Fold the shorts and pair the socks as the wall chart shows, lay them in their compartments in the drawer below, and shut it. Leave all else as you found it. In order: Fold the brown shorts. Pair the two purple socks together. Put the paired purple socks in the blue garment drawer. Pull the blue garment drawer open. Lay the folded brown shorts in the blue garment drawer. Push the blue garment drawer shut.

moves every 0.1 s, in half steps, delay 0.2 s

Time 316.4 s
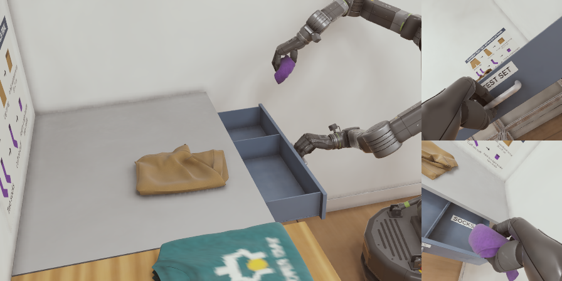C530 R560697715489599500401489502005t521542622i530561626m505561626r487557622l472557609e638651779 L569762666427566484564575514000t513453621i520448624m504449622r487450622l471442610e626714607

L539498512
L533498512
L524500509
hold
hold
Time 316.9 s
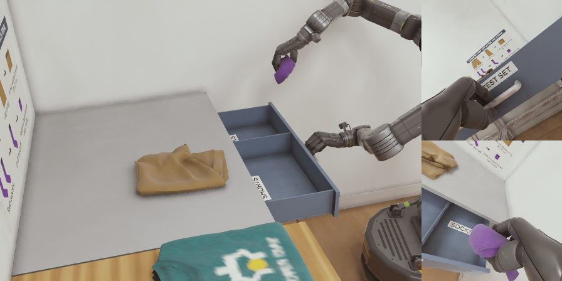C530 R560697715489599500401489502005t521542622i530561626m505561626r487557622l472557609e638651779 L578762668427566483564575514000t513453621i520448624m504449622r487450622l470442610e628717608

L504498504
hold
L508498504
L514498507
L516498507
L516498507e508512502
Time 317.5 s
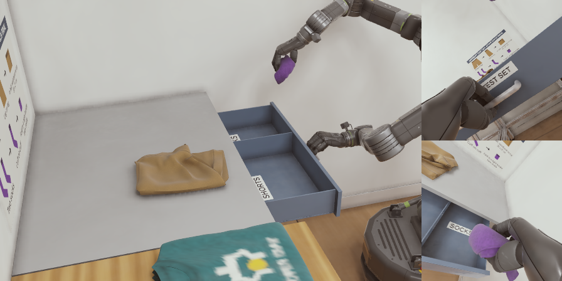C530 R560697715489599500401489502005t521542622i530561626m505561626r487557622l472557609e638652779 L579762668427566483564575514000t513452621i520448624m504449622r487450622l470441610e628717608

L516498507e510514501
L518498507e508512502
L518498507e508510502
L516498507e508512502
L516498507e508512502
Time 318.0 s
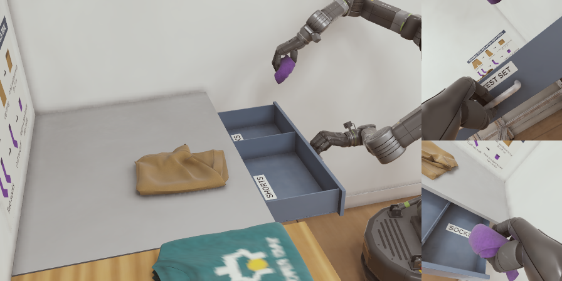C530 R560697715489599500401489502005t521542622i530561626m505561626r487557622l472557609e638651779 L582762669427566483565575514000t513452621i520448624m504449622r487450622l470441610e630719608

L516498507e508512502
L516498507e508510502
L516498507e508510502
L518498507e508512502
L518498507e510512503
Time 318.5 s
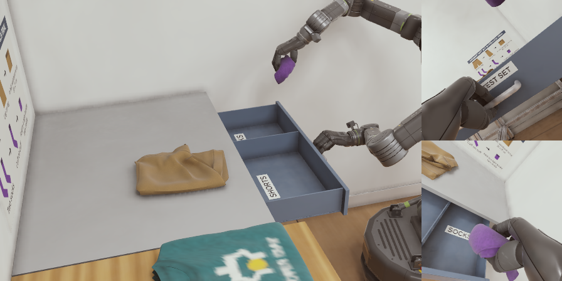C530 R560697715489599500401489502005t521542622i530561626m505561626r487557622l472557609e638651779 L585762670427566483565575514000t513452621i520448624m504449622r487450622l470441610e631722607

L516498507e510510503
L516498507e510510503
L516498507e508512502
L518498507l503506498e508512502
L516498507e508510502
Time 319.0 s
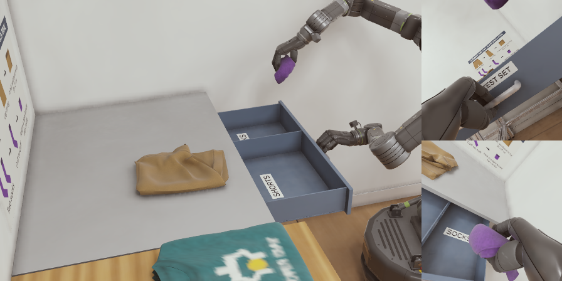C530 R560697715489599500401489502005t521542622i530561626m505561626r487557622l472557609e638652779 L588762671427566483565575514000t513452621i520448624m504449622r487450622l470441610e633724607

L516498507e510510505
L516498507e510510505
L518498507l502505498e510512503
L518498507e510512503
L516498507e510510505
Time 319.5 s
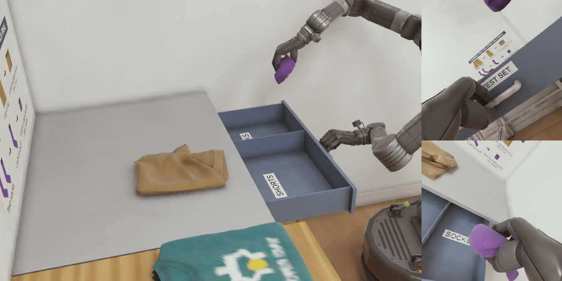C530 R560697715489599500401489502005t521542622i530561626m505561626r487557622l472557609e638652779 L591762671427566483565575514000t513452621i520448624m504449622r487450622l471441610e636727607

L516498507l502505499e510510505
L518498507e510512505
L518498507e510512505
L516498507e510510505
L516496507e510510503
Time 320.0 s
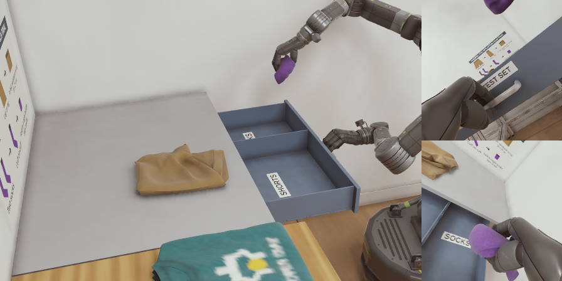C530 R560697715489599500401489502005t521542622i530561626m505561626r487557622l472557609e638652779 L594762672427566483564575514000t513452621i520448624m504449623r487450622l471441610e638729607

L518496507e510510503
L518498507e510510505
L516498507e510510505
L516496507e512510503
L518496507e512510503
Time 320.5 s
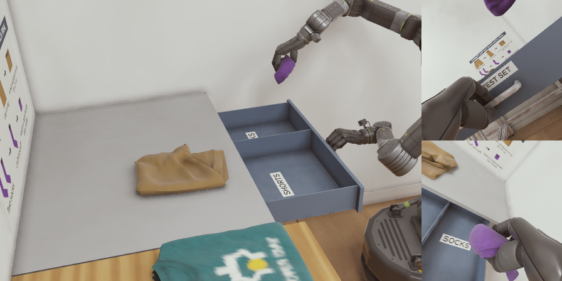C530 R560697715489599500401489502005t521542622i530561626m505561626r487557622l472557609e638652779 L597762673427566483564575514000t513452621i520448624m504449623r487450622l471441610e640731608

L518498507e510510505
L518498507l501506498e510510505
L516496507e512510505
L516496507i499521489e512510505
L518498507e512510505
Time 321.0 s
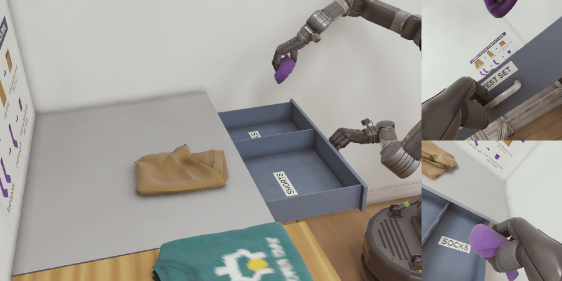C530 R560697715489599500401489502005t521542622i530561626m505561626r487557622l472557609e638651779 L600762673427566483565575514000t513452621i520448624m504449623r487450622l470441610e643734608

L518496507e512510505
L518496507e512510505
L516496507e512510505
L518496507e512510505
L518496507e512510505
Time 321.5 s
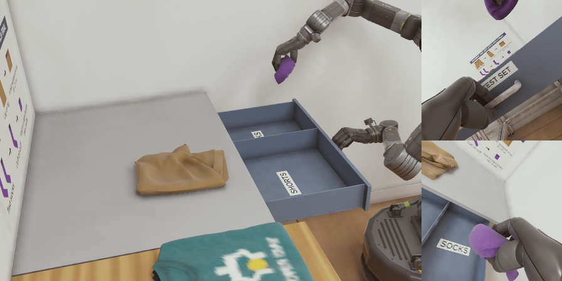C530 R560697715489599500401489502005t521542622i530561626m505561626r487557622l472557609e638652779 L603762674427566483565575514000t513452621i521448624m504449623r487450622l470441610e646736608

L518496507e512510505
L516496507l502505499e512510505
L518496507e512508505
L518496507e512508505
L518496507e512510505
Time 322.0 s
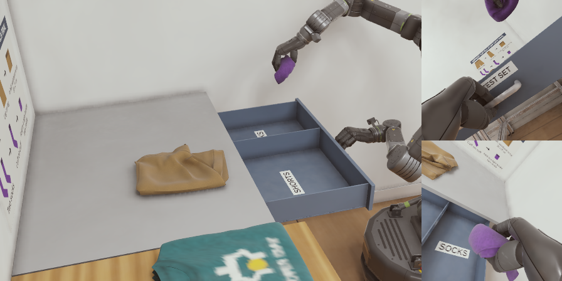C530 R560697715489599500401489502005t521542622i530561626m505561626r487557622l472557609e638652779 L606762675427566483565575514000t514452621i521448624m504449622r487450622l471441610e649738608

L516496507e512510505
L516496507e514508505
L516496507e512508505
Ll502506498
hold
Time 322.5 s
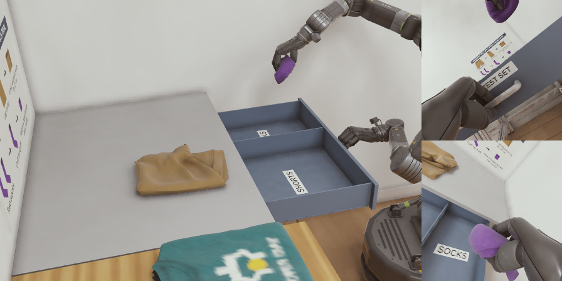C530 R560697715489599500401489502005t521542622i530561626m505561626r487557622l472557609e638651779 L609762675427566483565575514000t513452621i521448624m504449622r487450622l471441610e652740609

hold
L502498500
hold
Ll501505499
hold
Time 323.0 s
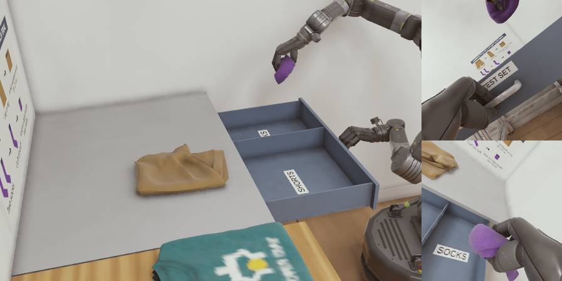C530 R560697715489599500401489502005t521542622i530561626m505561626r487557622l472557609e638652779 L609762675427566484565575514000t514452621i521448624m504449622r487450622l471441610e652741609

hold
L502498498500500500500
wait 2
Lt507468477
R500502496 Lt504479486i500513494m500504498l501504499
R490516491 L504496502t500496497i501502500m499500500l500501500
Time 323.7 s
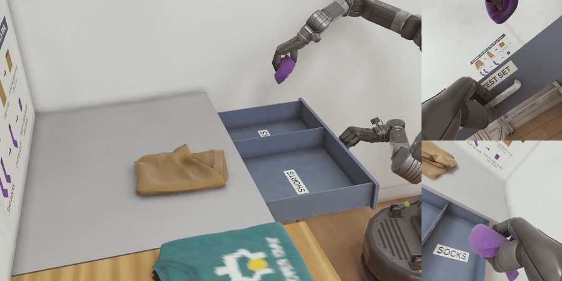C530 R560697715489599500401489502005t521542622i530561626m505561626r487557622l472557609e638652779 L609762675427566484565575513000t514452621i521447624m504449623r487450622l471441610e652741608

R481532489500498500500 L508494504t499503500i501497501m499498501r500499500l500499500e516510505
R479538489 Lt498504500i499496501m499497501r500498500l500498500e522514503
R481540489500498500500 L508496502502500500500r500499500
R483540487 Li499499500m500498500r500498500l500499500e516510501
R483542489500498500500 Lt500505501i499496500m501495500r500494500l501497499
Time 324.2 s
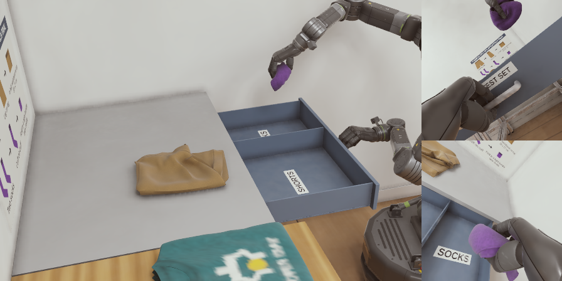C530 R555706713490599500401490501005t521542622i530561626m505561626r487557622l472557609e634656775 L610761676427566484565575514000t513455620i523444625m502446624r487448622l470438610e654742609

R481542487500496502500t501539476 Lt501513503i498489500m501490501r499486499l502491499e520510501
R483542489 L504498500t501510503i499493500m501494502r500489499l501495499
R485546489 L504500498t501513502i499491500m500491501r500489500l501493499e520510499
R485546489500498500500 L504498498500500500500t501507501i500497500m500495501r501496500l501499500e520510499
R485550489r500497499l501499500 L506496498500500498500t501508501i500496500m500494500r500496500l501498500e518508499
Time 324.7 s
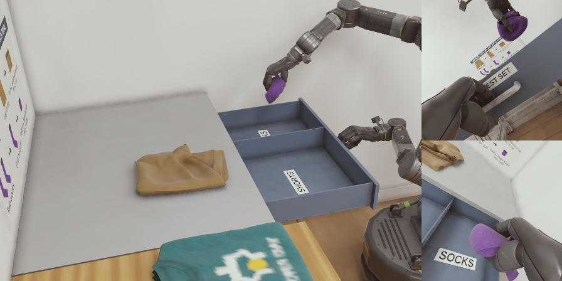C530 R550718711489599500401489499005t521542623i530562626m505561626r487557622l472557609e630662771 L611761676427566484565575514017t513467623i521435625m504437625r487434621l472431609e659745608

R485552489500496500500 L506490500500502498500t501504501i500499500e516506499
R485556489 L508486500502502498500e516508497
R485558489500498500500 L510482501502502498500t501502500i500499500l500499500e516508497
R487558489500498500500 L512478501502502498500m500499500e516506499
R488556491500498500500 L510474501500502498500t500501500e514506499
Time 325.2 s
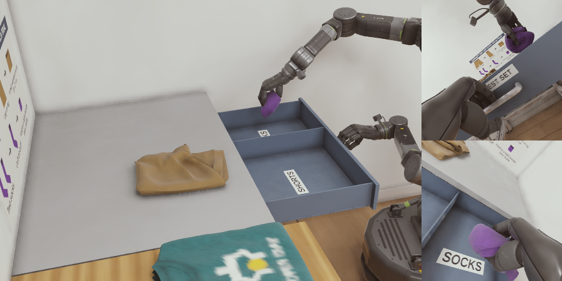C530 R545733708490600499401490497005t521542623i530562626m505561626r487556622l473556609e627670766 L612759676428568485567573514029t515475624i521431625m504431625r487430621l473429609e664747608

R490552491500496500500 L510472499500502496500e514506499
R492546494 L508470496502502496500t500501500m500499500r500499500l500499500e516506497
R496536496500498500500 L506468492502504494500e521506491
R498530498 L505466488500508492500t500501500i500499500m500499500r500498500l499498500e521506485
R500530498 L503460482501510488500e513502481
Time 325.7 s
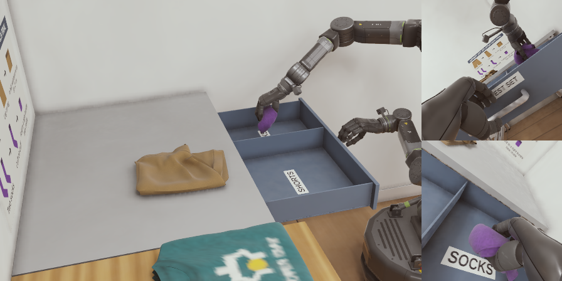C530 R542747706491600499401491495005t522542623i530562626m505561626r487556622l473556609e625678762 L614752676431571488570570513031t515476624i521430625m503430625r487430621l473428609e668748607

R500528498500500500500 L503456476503510486500t500502500i500498500m501498500r500498500l500498500e517502479
R500524498 L502450472503510488500l500499500e527504483
R500522498502500498500 L502446466501510488500t500502500i500498500m500498500r500498500l500498500e519502483
R500520498 L500440460501508488500l500499500e497494482
R500518498 L500438458503508488500t500502500i500498500m500498500l500498500e481490481
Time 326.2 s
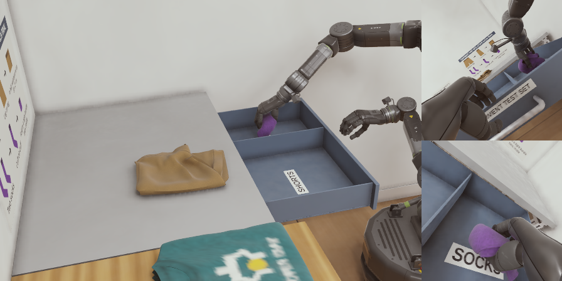C530 R542755706492600500400492495005t522542623i530562626m505561626r487556622l473556609e624682759 L615741670439579495579561507035t515478624i521428625m504428625r487427621l473425609e673749602

R500512498 L498434456503510486500m500499500l500499500e485494489
R502508500 L498442460501508488500e500502504
L499464476500504494500e506502508
R502498500 L502488494
hold
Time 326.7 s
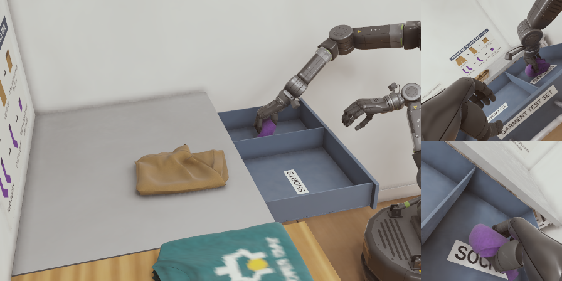C530 R542759706492600500400493495005t522542623i530562626m505561626r487556622l473556609e624684758 L614727660448585500585552502039t515480624i521426625m504426625r487426621l473424609e671748600

hold
hold
hold
R502496498
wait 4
R502502500500498498500
R502506500
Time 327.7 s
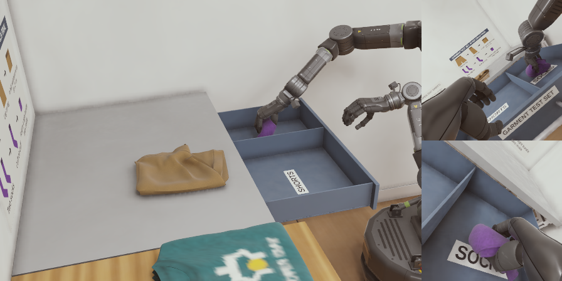C530 R542758706492600500400492495005t522542623i530562626m505561626r487556622l473556609e624684758 L614727660447585500585553502039t515480624i521426625m504426625r487426621l473424609e672748600

R500510500
R500510500498500500500
R502510500498500498500
R502508500
R502508500
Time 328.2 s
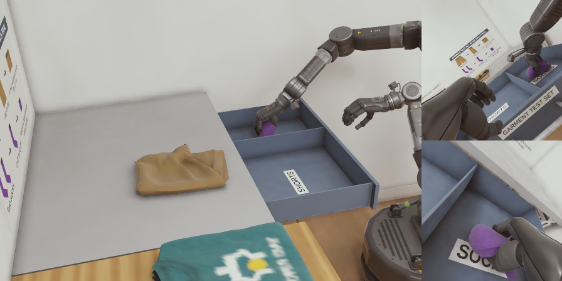C530 R542761706494600499400494495005t522542623i530562626m505561626r487556622l473556609e624686757 L614727660447585500585553502039t515480624i521426625m504426625r487426621l473424609e672748600

R502510500
R502512500500500498500
R502496500500500500500
hold
hold
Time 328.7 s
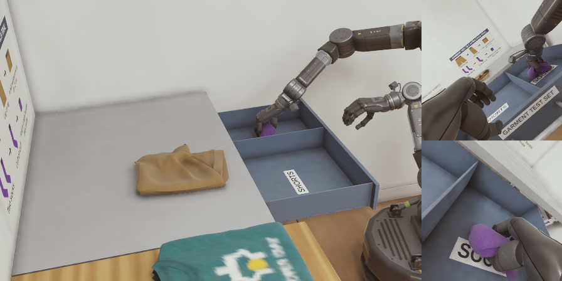C530 R542762706494600499400494495005t522542623i530562626m505561626r487556622l473556609e624686757 L615727660447585500585553502039t515480624i521426625m504426625r487426621l473424609e672748600

hold
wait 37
Rt500537477
Rt498525488i490482494m499489496r501500500l500501500
Rt495503499i491492498m499497499r501504500l500506500
Rt494492501i493498499m499500499r501505499l500506500
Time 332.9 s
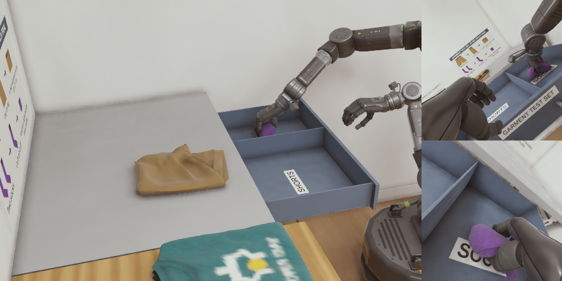C530 R542762706494600499400494495005t521542623i529562626m505561626r487556622l473556609e624686757 L614727660447585500585553502039t515480624i521426625m504426625r487426621l473424609e671748600

Rt495491501i497497499r500505499l500505500
Rt496493501i498497499
Rt498493500i498501499m500503499r500504500l500504500
Rt499495500m500504500
Rm500503501
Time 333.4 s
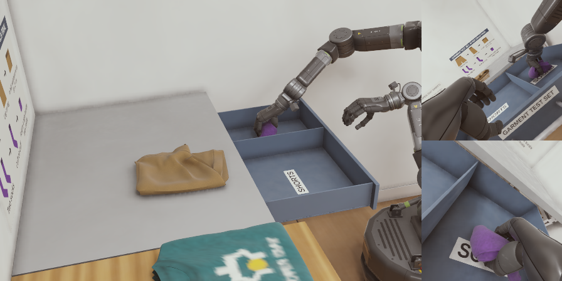C530 R542762706494600499400494495017t514530625i521561625m504561625r488562621l472563609e624686757 L614727660447585500585553502039t515480624i521426625m504426625r487426621l473424609e671748600

Ri500501500m500501501
Rt500496500i501504500m500503500r500503500l500504500
Rt501497500
hold
Rt501502500
Rt501500500i500503501m500503500r500503500l500503500
